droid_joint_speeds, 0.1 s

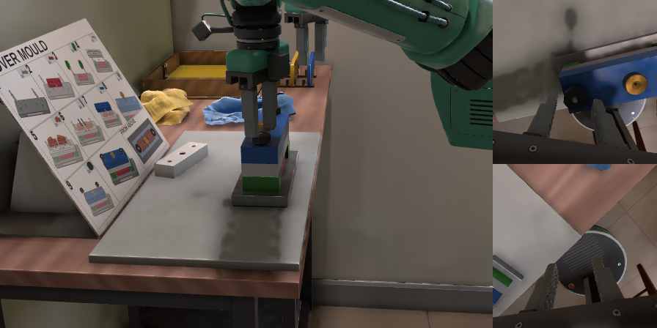R joints 128 33 -116 124 -65 71 98, 431 -108 1022, -1 0 -100, -32 -95 0, 43. L joints -46 121 53 138 106 -77 -118, 383 255 990, -1 0 -100, -13 -99 0, 43. Torso joints 578. Base. Camera -40 1187 1298, 41 -85 -34, -91 -42 -3

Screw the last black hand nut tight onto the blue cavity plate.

[0.00, -0.01, 0.00, 0.00, 0.00, 0.00, 0.00, 0.61, 0.41, -0.37, 0.05, 0.02, 0.32, -0.43, -0.27, 0.61, 0.000, 0.000, 0.000, 0.00]
